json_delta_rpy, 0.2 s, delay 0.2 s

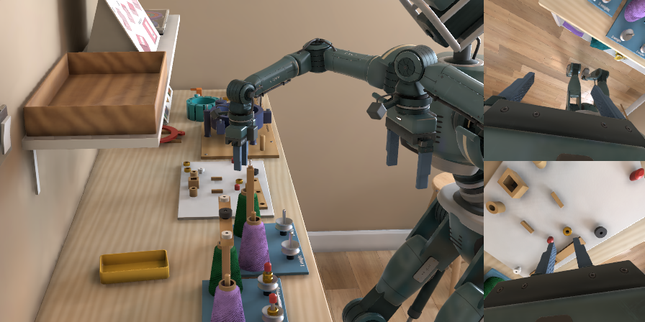R 446 -392 73, 1 0 -100, -61 -79 -1, 34. L 307 286 301, 0 0 -100, 0 -100 0, 110. Base. Camera 962 1451 830, -25 -90 -36, -96 27 0

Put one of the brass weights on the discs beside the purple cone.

{"right": {"position": {"x": 0.3, "y": 0.1, "z": -3.9}, "rotation": {"roll": 0.2, "pitch": -0.1, "yaw": -0.5}}}
